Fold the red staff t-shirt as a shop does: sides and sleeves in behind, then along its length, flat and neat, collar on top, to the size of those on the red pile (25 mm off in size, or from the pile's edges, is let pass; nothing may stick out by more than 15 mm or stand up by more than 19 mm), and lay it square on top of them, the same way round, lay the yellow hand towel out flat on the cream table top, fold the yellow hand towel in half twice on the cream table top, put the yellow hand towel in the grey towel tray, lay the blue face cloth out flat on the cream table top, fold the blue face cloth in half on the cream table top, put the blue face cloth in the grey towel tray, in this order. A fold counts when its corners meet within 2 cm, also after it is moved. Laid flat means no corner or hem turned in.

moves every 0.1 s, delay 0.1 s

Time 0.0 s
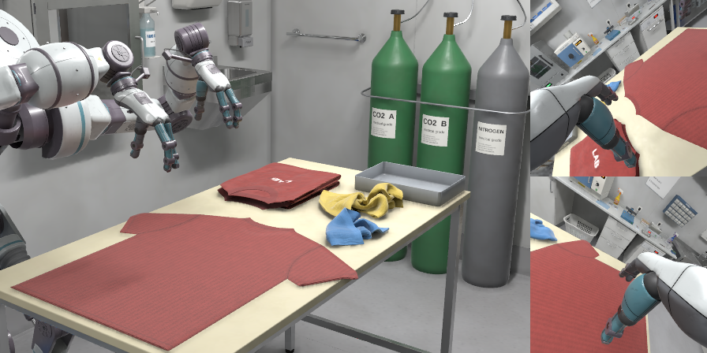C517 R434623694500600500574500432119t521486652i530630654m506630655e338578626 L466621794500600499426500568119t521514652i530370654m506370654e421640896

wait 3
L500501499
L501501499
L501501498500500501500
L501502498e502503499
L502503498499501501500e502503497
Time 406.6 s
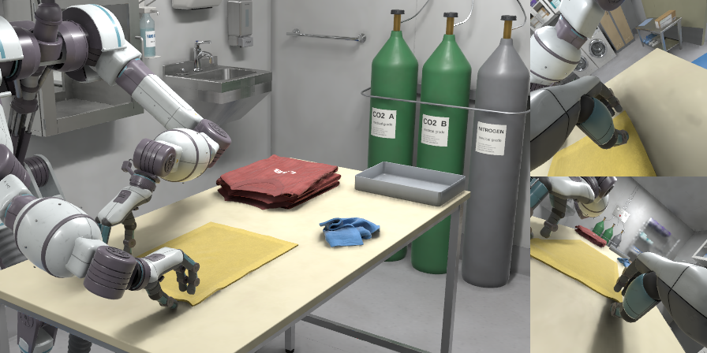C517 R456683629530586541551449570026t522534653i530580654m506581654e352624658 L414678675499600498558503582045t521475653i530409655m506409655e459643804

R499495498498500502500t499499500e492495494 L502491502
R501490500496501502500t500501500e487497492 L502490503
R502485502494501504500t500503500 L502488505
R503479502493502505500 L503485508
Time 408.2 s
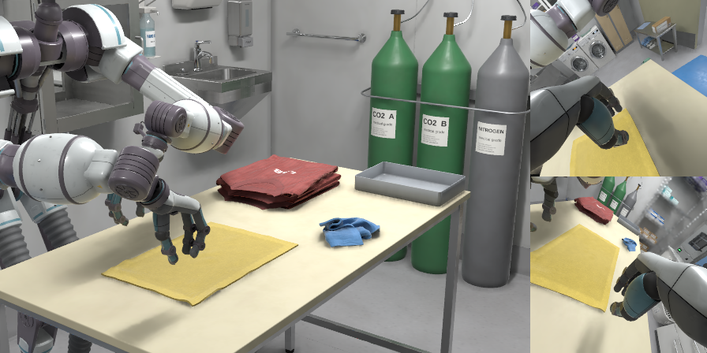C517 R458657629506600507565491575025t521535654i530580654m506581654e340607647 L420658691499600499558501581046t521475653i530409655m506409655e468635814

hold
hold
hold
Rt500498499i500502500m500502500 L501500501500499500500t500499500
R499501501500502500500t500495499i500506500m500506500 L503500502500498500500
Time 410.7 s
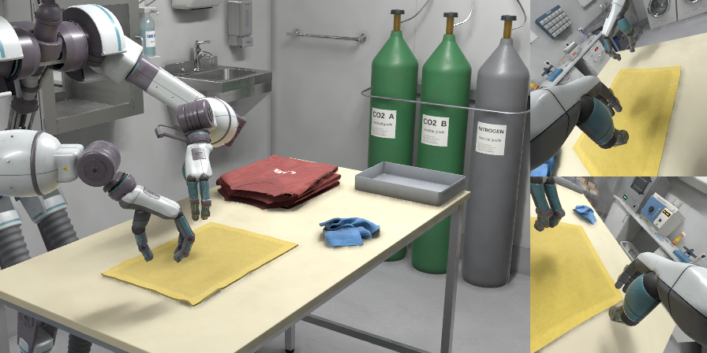C517 R446664644504600502600495504045t521525653i530590654m506591654e304607642 L461664716501600499472501596045t521475653i530409655m506409655e469639852

R492505510500515501500 L525504516500483500500
R493504509499515501500 L525503515500484499500
R493504508499514501500 L524504515500485499500
R494503508500514500500 L523504514500485499500
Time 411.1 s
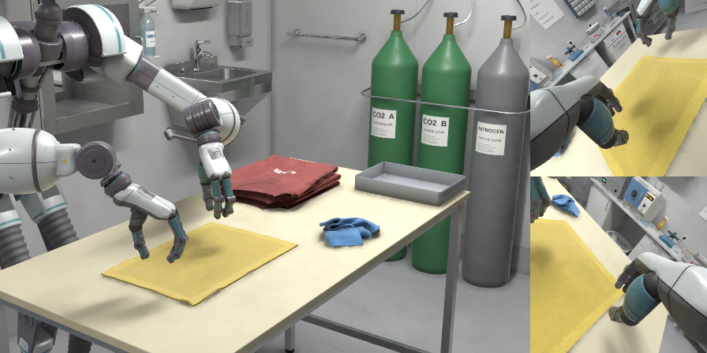C517 R442666648504600501598497482045t521525653i530590654m506591654e301607643 L472665723501600498449502586045t521475653i530409655m506409655e468640858

R494503508500513500500 L522503513501486499500
R494504508500512501500 L520503512501487500500
R495504507500511501500 L519503512500488500500
R495503506500510501500 L518503511500489499500
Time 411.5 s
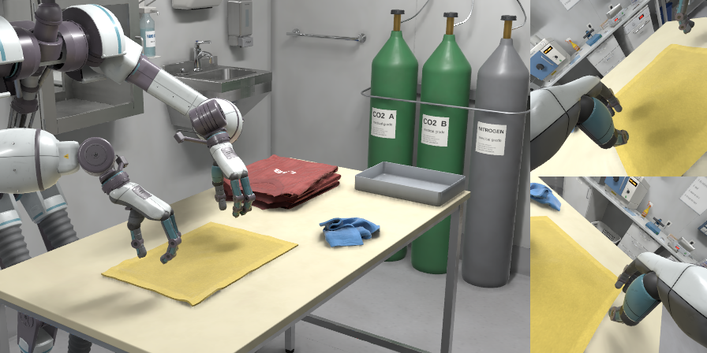C517 R440667651503600500593497462045t521525653i530590654m506591654e299610644 L482667729501600499431501573045t521475653i530409655m506409655e467641861

R496502506500509501500 L515502510500490499500
R496502505499508501500e502501500 L513502508500491499500e501498502
R497502504499506500500 L511502506501492500500
R498501504500505500500 L510501505501494500500
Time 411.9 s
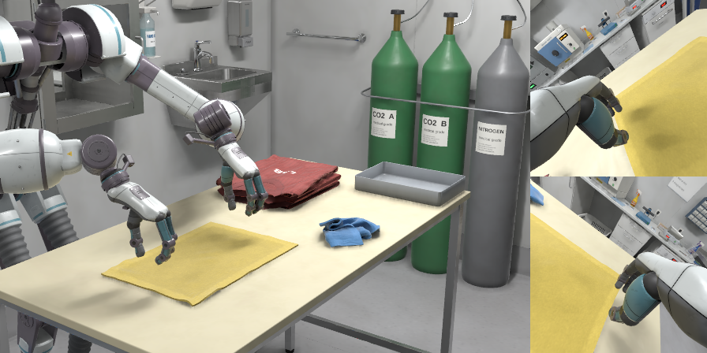C517 R438668654502600499586498450045t521525653i530590654m506591654e300612644 L488668733502600499421502561045t521475653i530409655m506409655e466641863

R498502503500503501500 L506501504500496500500
R499501502500502501500 L504501503
hold
R500500500
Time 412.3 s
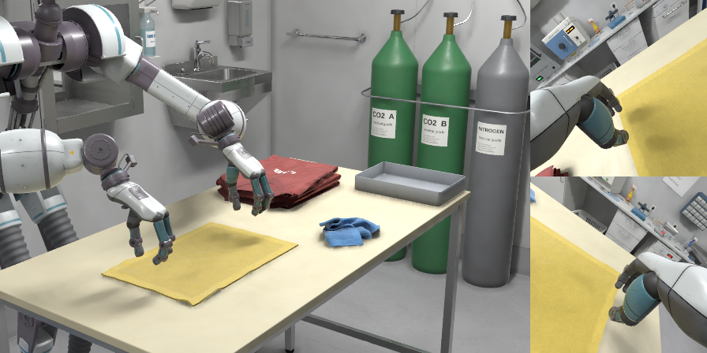C517 R437669655502600499583498445045t521525653i530590654m506591654e301612644 L491669735501600499417502556045t521475653i530409655m506409655e466641864

hold
hold
R500502500 L500502500
R500504500 L500504500
R501508501 L500508499500499500500
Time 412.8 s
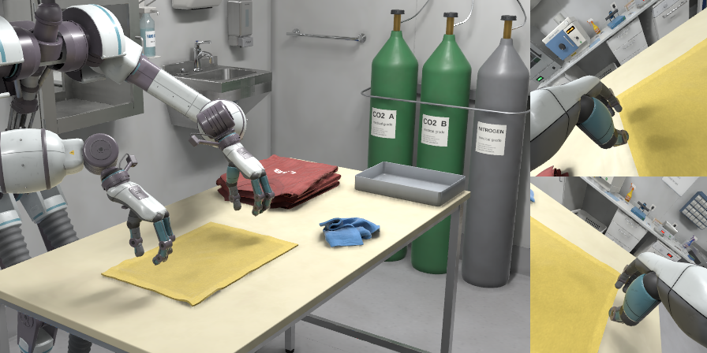C517 R437669655502600499583498445045t521525653i530590654m506591654e301613644 L492669735501600499417502556045t521475653i530409655m506409655e466641864

R502511501 L500511499
R502514501500501500500 L500514499
R502516501499501499500 L501515499
R502516502 L501516499
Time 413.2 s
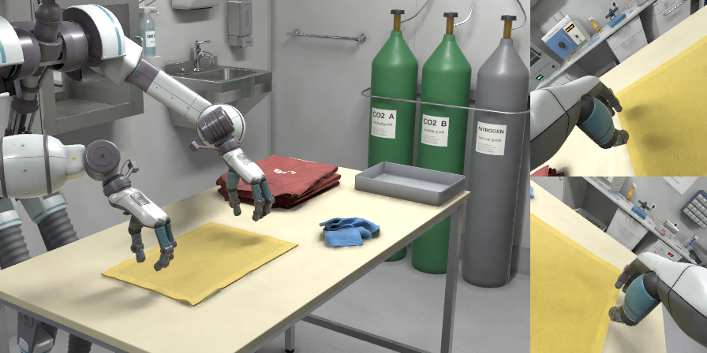C517 R437673655502600499583498444045t521525653i530590654m506591654e301615645 L492673735502600499417502555045t521475653i530409655m506409655e465643864

R502515502 L500516499
R502514501500501500500 L500514499
R501513501 L500513500
R501509500 L500509500
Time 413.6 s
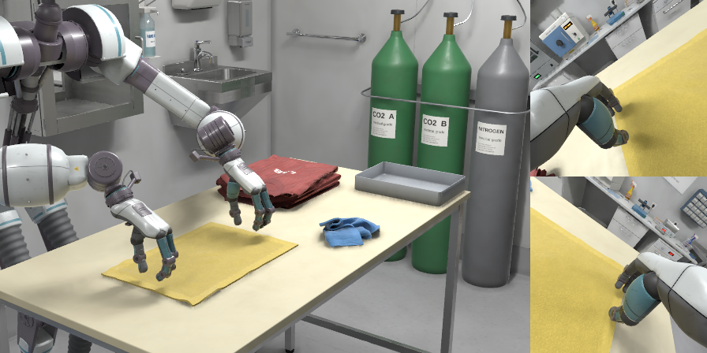C517 R438680656502600499583497444045t521525653i530590654m506591654e302618647 L492680734501600499417502555045t521475653i530409655m506409655e463645864

R501505500 L500506500
R500502500
hold
hold
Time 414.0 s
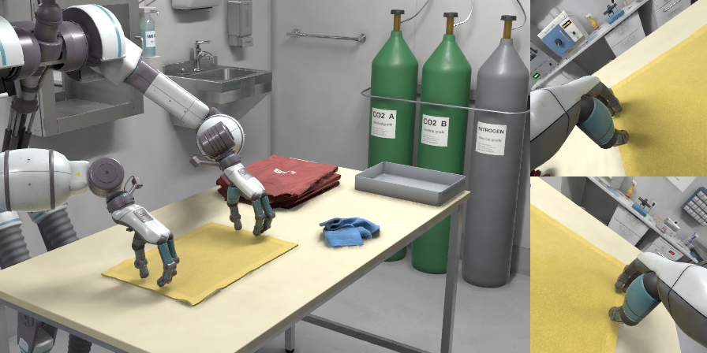C517 R439683656502600499582497443045t521525653i530590654m506591654e302620647 L492683734502600499417502555045t521475653i530409655m506409655e462646864

hold
R500501500
R500502501 L500502500
R500504501499500499500 L500504499
R500504500 L500505499
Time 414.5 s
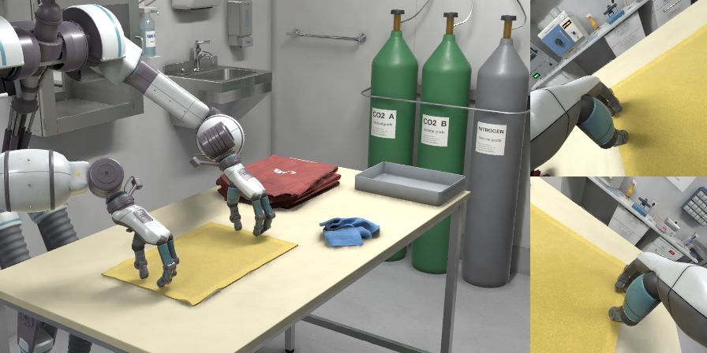C517 R439683656502600498582497443045t521525653i530590654m506591654e302620647 L492683734502600499417502555045t521475653i530409655m506409655e462646864

R500504500 L500504500
R500503500 L500504500
R500504500 L500504500
R500504500 L500505500
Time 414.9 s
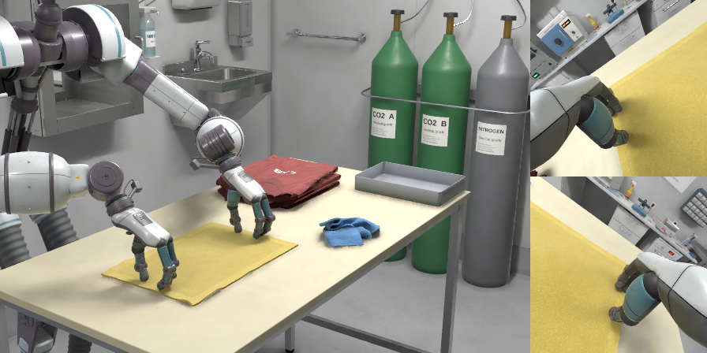C517 R439685656503600498582496443045t521525653i530590654m506591654e302621648 L492685734502600499417502555045t521475653i530409655m506409654e462647864

hold
R501504500t501499501 Lt500501500
Rt501499501 L500505500i500501500
hold
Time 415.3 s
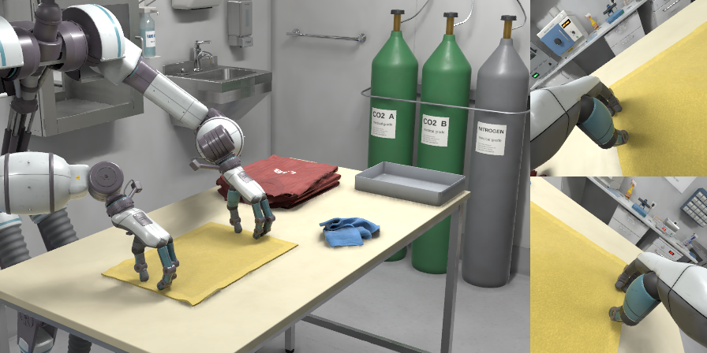C517 R439685656503600498582496443045t521526653i530590654m506591654e302621648 L492685734502600499417502555045t521474653i530409655m506409654e461647864

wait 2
Rt501503500i500497500m500497500 Lt500498500i500503500m500503500
Rt501505500i500495500m500496500 Lt500496500i500505500m500505500
Rm500496500 L501504500m500505500
Rt501505500i500495500m500496500 L501504500t500496500i500505500m500505500
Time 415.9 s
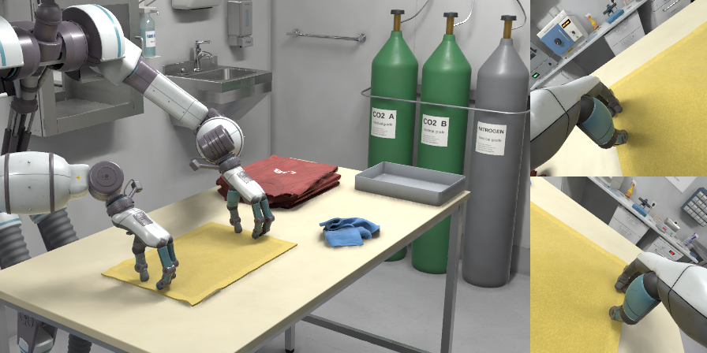C517 R439685656503600498582497443039t521528653i530587654m506588654e302621648 L492685734502600499417502555040t521473653i530412655m506413654e461647864

R501503499t501505500i500495500m500496500 Lt500496500i500505500m500505500
Ri500495500m500496500 Lt500496500i500505500m500505500
R501504499t500505500i500495500m500496500 Lt501496500i500505500m500505500
Rt500505500i500495500m500496500 Lt501495500i500505500m500505500
